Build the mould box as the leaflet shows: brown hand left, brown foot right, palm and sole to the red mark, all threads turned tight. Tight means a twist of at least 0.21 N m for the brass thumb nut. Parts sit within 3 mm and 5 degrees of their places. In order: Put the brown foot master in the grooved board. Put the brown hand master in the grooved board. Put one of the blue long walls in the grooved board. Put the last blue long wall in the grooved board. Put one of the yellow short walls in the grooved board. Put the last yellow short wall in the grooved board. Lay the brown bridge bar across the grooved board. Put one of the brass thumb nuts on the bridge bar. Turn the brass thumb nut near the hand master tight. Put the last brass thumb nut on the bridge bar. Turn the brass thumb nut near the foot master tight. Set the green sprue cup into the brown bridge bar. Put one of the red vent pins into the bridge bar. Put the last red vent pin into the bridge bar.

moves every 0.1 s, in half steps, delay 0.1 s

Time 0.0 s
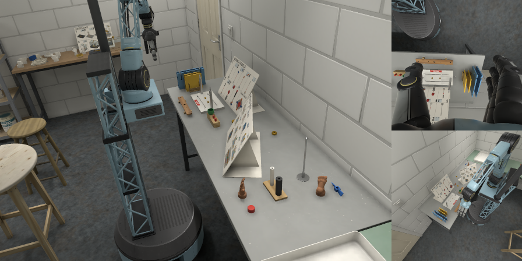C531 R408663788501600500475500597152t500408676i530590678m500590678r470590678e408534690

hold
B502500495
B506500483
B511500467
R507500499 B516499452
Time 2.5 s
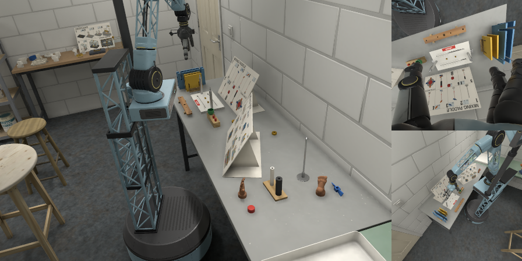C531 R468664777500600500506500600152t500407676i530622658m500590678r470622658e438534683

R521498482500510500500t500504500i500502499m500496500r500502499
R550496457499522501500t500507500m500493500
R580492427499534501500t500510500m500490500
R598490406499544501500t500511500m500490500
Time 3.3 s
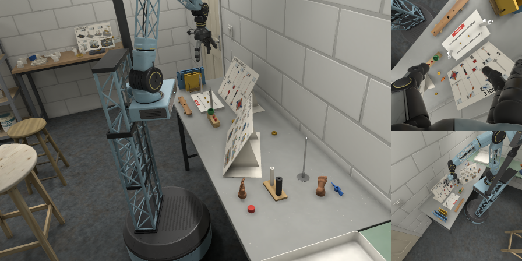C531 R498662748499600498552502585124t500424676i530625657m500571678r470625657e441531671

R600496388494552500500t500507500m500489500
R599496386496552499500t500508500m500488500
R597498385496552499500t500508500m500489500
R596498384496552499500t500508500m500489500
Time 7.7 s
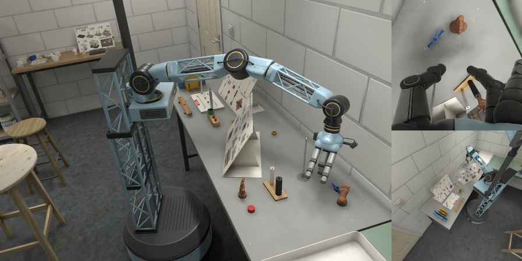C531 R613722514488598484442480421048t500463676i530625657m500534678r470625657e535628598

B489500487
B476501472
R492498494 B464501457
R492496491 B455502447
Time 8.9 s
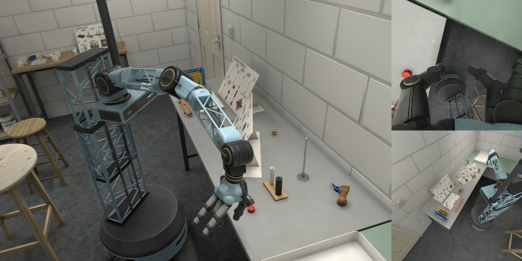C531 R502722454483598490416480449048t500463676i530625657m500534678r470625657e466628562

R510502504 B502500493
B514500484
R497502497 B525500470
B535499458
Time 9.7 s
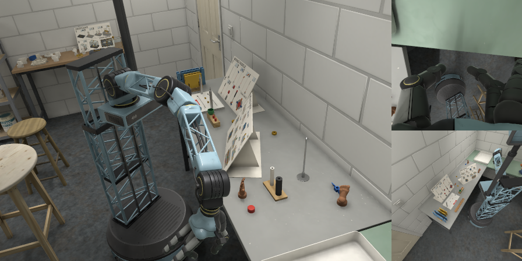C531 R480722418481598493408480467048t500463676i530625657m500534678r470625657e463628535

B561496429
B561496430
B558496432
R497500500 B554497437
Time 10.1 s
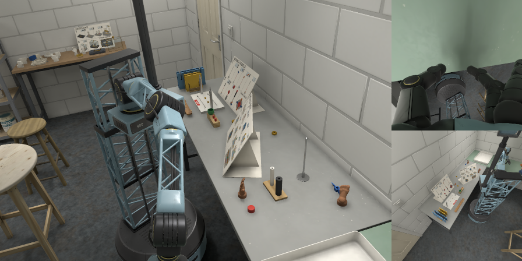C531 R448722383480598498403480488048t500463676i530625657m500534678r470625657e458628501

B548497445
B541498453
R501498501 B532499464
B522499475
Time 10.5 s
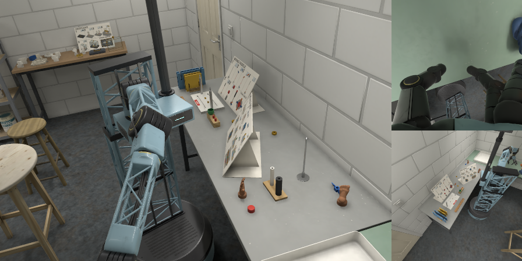C531 R421722361480598501402480503048t500463676i530625657m500534678r470625657e448628474

R503498503 B511499486
R503498503
hold
hold
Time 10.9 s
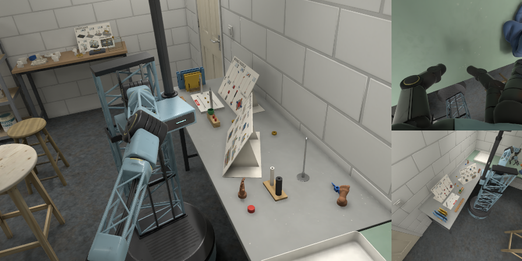C531 R415722357480598502402480507048t500463676i530625657m500534678r470625657e445628467

hold
hold
hold
hold
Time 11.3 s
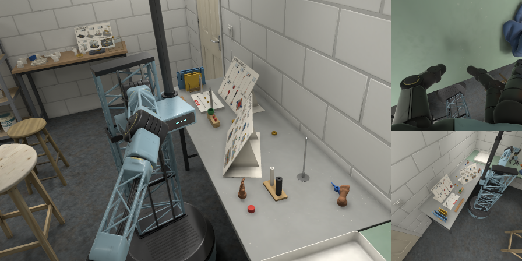C531 R415722357480598502402480507048t500463676i530625657m500534678r470625657e445628467

hold
R527496519500496500500 B500500500
R555494539500492500500
R584488557500488500500
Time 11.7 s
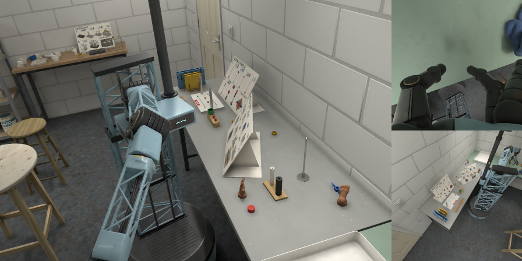C531 R419722360480598502402480505048t500463676i530625657m500534678r470625657e448626468

R597488567500486500500
R604488572501486499500
R608488576501484499500
R608490576501484499500e581446566
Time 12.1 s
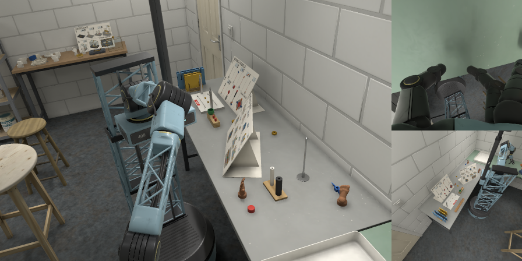C531 R440720374481598499402481495048t500463676i530625657m500534678r470625657e466610479

R608490576503484500500
R610490575501486501500
R608490573500486500500
R608490576501484499500
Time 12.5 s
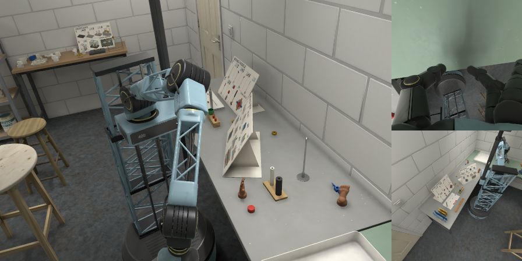C531 R464718391482598497403482483048t500463676i530625657m500534678r470625657e483599494

R605490576503484500500
R605492576503484500500
R607492575501484499500e550476568
R607492575501486499500e549482567
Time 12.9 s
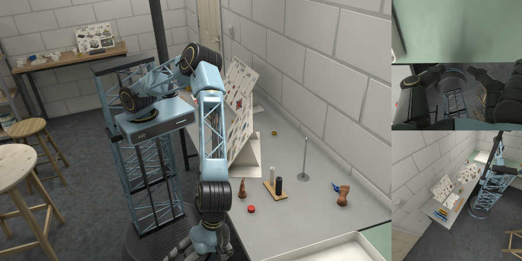C531 R487716407483598495406482471048t500463676i530625657m500534678r470625657e494590509

R607492575500486500500
R607492575500484500500
R607494575500484500500
R607494575500484500500
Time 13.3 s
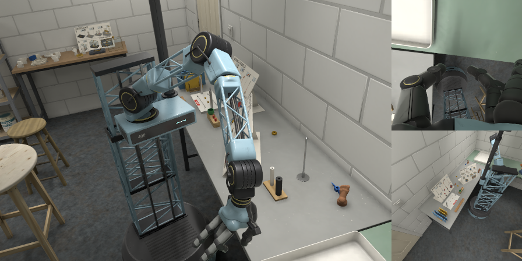C531 R511714424484598493410483461048t500463676i530625657m500534678r470625657e504586524

R607494575503484500500
R607494575503486500500
R607496575500486500500
R607496577500484500500
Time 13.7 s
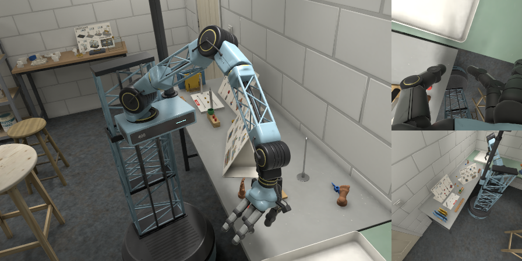C531 R534713440485598491415482450048t500463676i530625657m500534678r470625657e511584537

R605496576500484500500e531508557
R605498573500484500500e532514555
R607498575500484500500e528516551
R607498577500484500500e525516548
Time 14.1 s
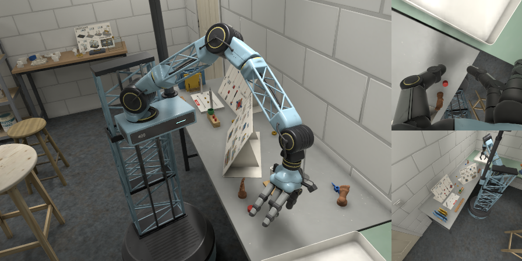C531 R557712457485598489422482440048t500463676i530625657m500534678r470625657e518586550

R607498575500484500500e526522544
R605500573500484500500e526526541
R607502575501486499500e525530537
R605504576501486499500
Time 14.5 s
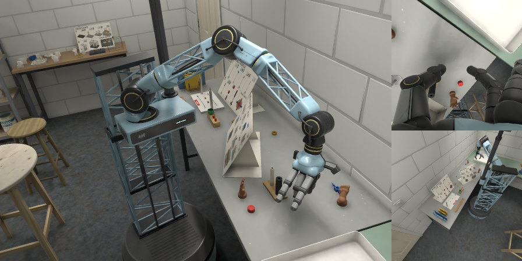C531 R581712473486598487429481432048t500463676i530625657m500534678r470625657e524591560

R605506573499484499500
R607508575499484499500
R604510575500484500500
R594516567500486500500
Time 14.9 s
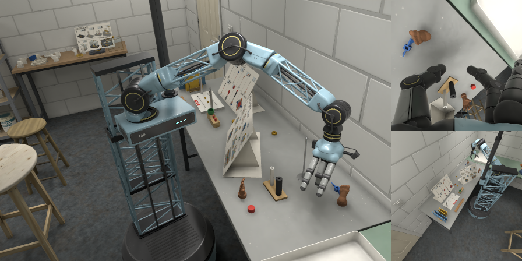C531 R605713490488598485438481424048t500463676i530625657m500534678r470625657e529600567

R583518556500488500500
R559518540500490500500
R537518526500494497500
R522520517500496497500
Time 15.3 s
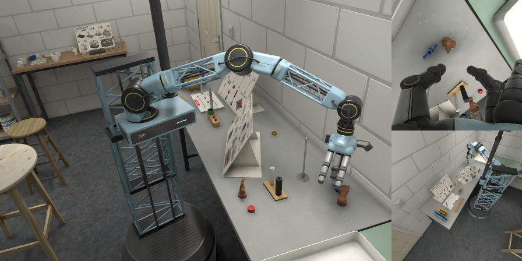C531 R620717501488598483445479419048t500463676i530625657m500534678r470625657e534613569

R517520511
R511514506
hold
R497500500
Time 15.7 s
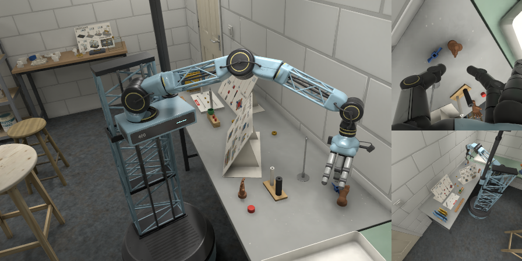C531 R624721503489598483446480419048t500463676i530625657m500534678r470625657e536618569

hold
hold
hold
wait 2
R514502480
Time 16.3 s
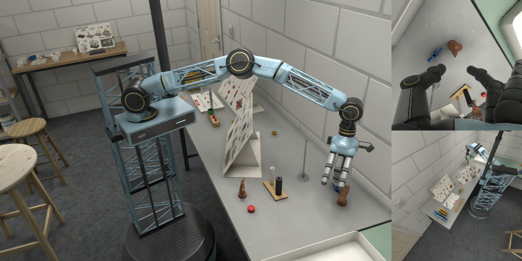C531 R624721503489598483446480418048t500463676i530625657m500534678r470625657e536617569

R527508465
R524526465
R514540478
R506556492
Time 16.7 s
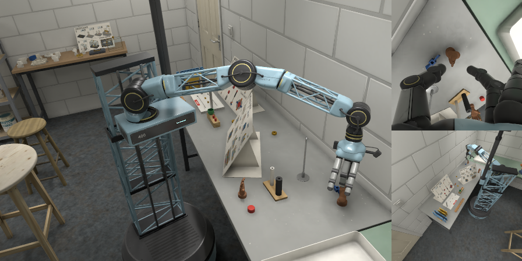C531 R628724497488598483446480419048t500463676i530625657m500534678r470625657e537627562

R501568496501502499500t500502500m500499500
R500558497t500505500m500496500
R500538500
R500516503t500505500m500496500
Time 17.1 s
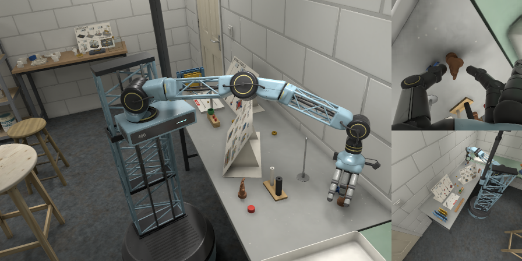C531 R629737496488598484445480419043t500465676i530625657m500532678r470625657e537638558

Rt500505500m500496500
Rm500496500
hold
Rt500507498i500496504m500490497r500496504
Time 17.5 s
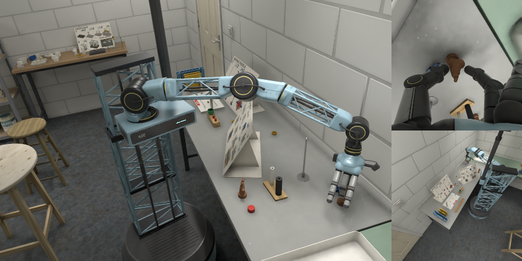C531 R629738497489598484445480419034t500470676i530625657m500527678r470625657e537639558

Rt500501500i500500499m500499500r500500499
R499502499t500503499i500499501m500497499r500499501
R499504499t500501501i500502498m500502502r500502498
Rt500503501m500498502
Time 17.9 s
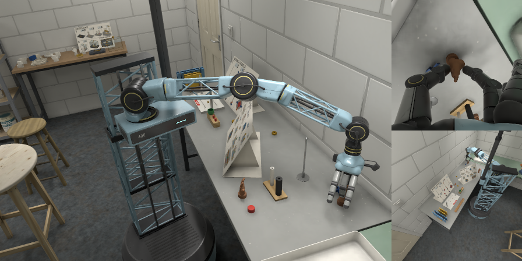C531 R629739496489598484445481419027t500473675i530624658m500523677r470624658e537639558

Rt500498501i500501499m500498501r500501499
Rm500495500
Rm500495500
Rm500495500
Rt500504499m500497499
